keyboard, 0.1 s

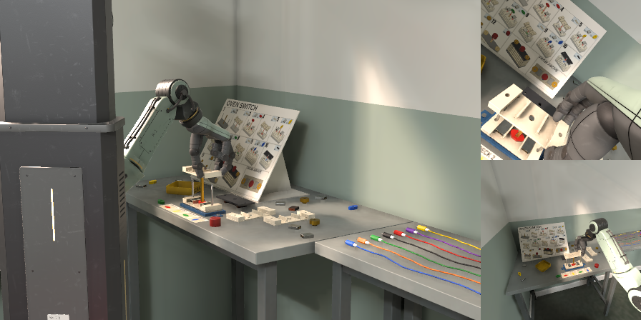R -84 419 2063, 2 100 4, 81 -4 58, 44, tips 20 22 149, 31 83 150, 8 88 150, -13 52 67. Base. Camera 545, 0 19 98, 100 0 0

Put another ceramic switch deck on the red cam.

> d1 f2 s1 j1 x15
